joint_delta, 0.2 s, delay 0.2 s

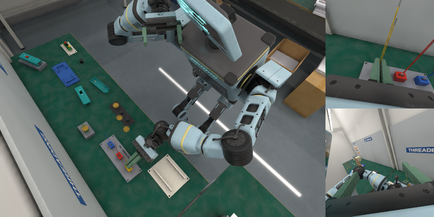R joints 115 34 -23 140 -111 77 53, 383 -69 1254, 60 80 -7, 79 -60 -10, 110. L joints 130 21 -121 99 16 -67 -66, 687 93 865, 93 0 -36, 0 -100 0, 4. Torso joints 330. Base. Camera 768 334 1702, -38 -37 -85, -75 66 6

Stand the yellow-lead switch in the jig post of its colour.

L488498497493488501506496
